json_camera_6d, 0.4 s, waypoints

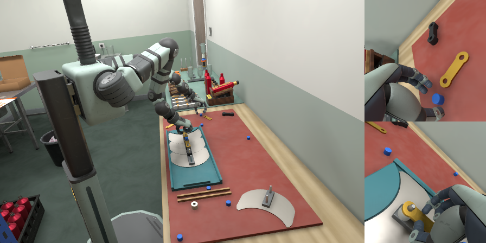R 16 64 1219, 8 81 58, 99 -12 4, 7, tips 15 24 91, 16 51 92, 5 38 54, -8 35 49. L 116 -59 1490, 10 90 43, -93 24 -28, 33, tips 12 -16 104, 20 -62 105, 5 -62 105, -8 -34 55. Base. Camera 1434, -10 -90 -43
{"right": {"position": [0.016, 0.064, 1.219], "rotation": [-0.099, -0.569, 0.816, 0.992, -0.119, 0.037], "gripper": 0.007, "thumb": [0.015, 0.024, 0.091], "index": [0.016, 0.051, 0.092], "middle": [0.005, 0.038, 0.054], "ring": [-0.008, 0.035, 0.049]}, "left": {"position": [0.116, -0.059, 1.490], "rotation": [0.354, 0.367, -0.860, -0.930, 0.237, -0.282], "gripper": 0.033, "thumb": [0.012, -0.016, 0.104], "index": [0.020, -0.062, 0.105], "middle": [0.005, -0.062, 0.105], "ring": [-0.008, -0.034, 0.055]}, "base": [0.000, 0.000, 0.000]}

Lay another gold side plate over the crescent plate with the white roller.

{"right": {"position": [0.016, 0.063, 1.219], "rotation": [-0.099, -0.570, 0.816, 0.992, -0.118, 0.038], "gripper": 0.010, "thumb": [0.015, 0.023, 0.091], "index": [0.016, 0.052, 0.092], "middle": [0.005, 0.038, 0.054], "ring": [-0.008, 0.035, 0.049]}, "left": {"position": [0.117, -0.048, 1.495], "rotation": [0.360, 0.363, -0.860, -0.927, 0.241, -0.286], "gripper": 0.012, "thumb": [0.012, -0.026, 0.104], "index": [0.020, -0.053, 0.105], "middle": [0.005, -0.051, 0.105], "ring": [-0.008, -0.034, 0.055]}, "base": [0.000, 0.000, 0.000]}
